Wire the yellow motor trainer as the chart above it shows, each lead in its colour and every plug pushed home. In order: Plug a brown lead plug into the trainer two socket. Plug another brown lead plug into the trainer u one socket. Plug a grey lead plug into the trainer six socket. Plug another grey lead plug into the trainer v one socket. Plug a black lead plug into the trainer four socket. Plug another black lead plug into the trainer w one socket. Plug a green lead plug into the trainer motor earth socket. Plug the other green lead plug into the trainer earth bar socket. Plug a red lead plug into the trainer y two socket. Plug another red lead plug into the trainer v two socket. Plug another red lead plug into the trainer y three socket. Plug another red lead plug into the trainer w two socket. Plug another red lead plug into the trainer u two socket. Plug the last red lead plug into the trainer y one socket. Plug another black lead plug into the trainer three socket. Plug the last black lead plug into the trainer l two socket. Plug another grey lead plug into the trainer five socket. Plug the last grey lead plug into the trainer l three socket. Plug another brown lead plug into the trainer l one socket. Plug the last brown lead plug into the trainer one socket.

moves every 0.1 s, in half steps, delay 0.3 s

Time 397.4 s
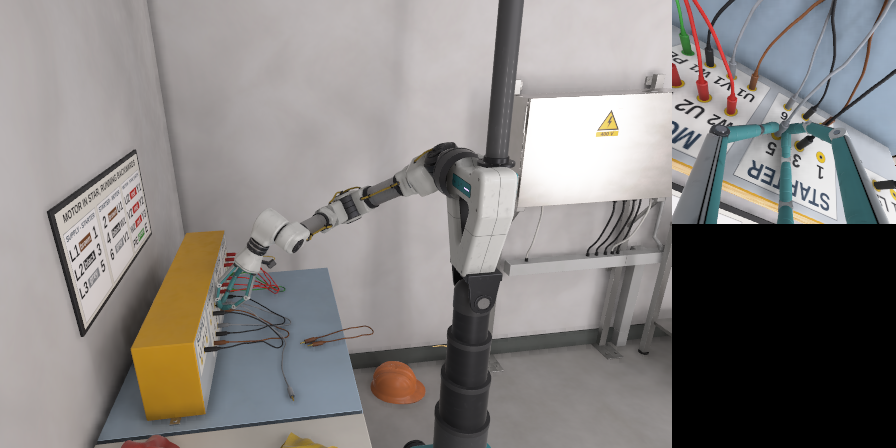C521 R410671541445583494511500401005t500486697i507504697m499505697e506624617

hold
hold
R494496494
R498496496t500520493i476486488m518486489
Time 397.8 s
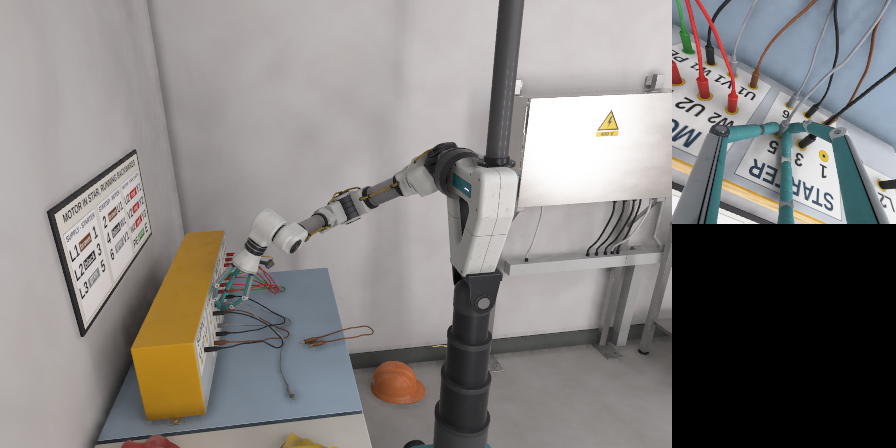C521 R409671541445583494510500401006t500486697i508505698m500505697e505624615

R500496496t500507498i492495497m507495497
R502496496t500499500i501500500m500501500
R502496496t500499500i501500500m499500500
R504494496t500499500i501500500m499501500
R508488498t500499500i501501500m498501500
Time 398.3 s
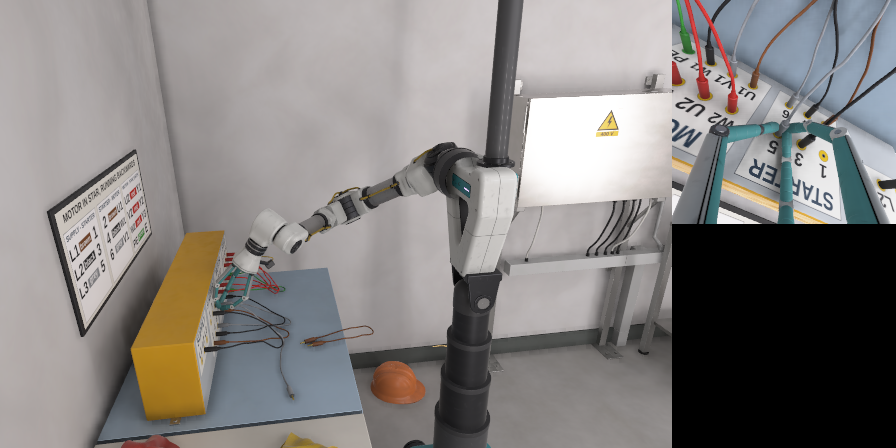C521 R409671541444583494510500401007t500485698i508505698m500505697e506624616

R516480498t500499500m497501500
R528466499500498498500
R544458493500492496500t500499500i504502500m494502500
R561460476502470490500t500499501i505503501m489503502
